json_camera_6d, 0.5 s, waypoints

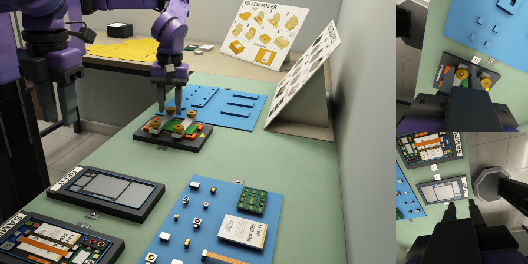R -254 -31 593, -4 89 46, -95 -18 27, 33. L -78 -69 903, -3 89 46, 99 8 -8, 35. Base. Camera 411, 4 -89 -46
{"right": {"position": [-0.254, -0.031, 0.593], "rotation": [-0.318, 0.424, -0.848, -0.947, -0.176, 0.268], "gripper": 0.033}, "left": {"position": [-0.078, -0.069, 0.903], "rotation": [0.104, -0.453, 0.885, 0.994, 0.076, -0.078], "gripper": 0.035}, "base": [0.000, 0.000, 0.000]}

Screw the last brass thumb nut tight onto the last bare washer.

{"right": {"position": [-0.254, -0.031, 0.592], "rotation": [-0.319, 0.423, -0.848, -0.947, -0.177, 0.268], "gripper": 0.033}, "left": {"position": [-0.078, -0.069, 0.903], "rotation": [-0.906, -0.225, 0.358, 0.421, -0.407, 0.811], "gripper": 0.035}, "base": [0.000, 0.000, 0.000]}
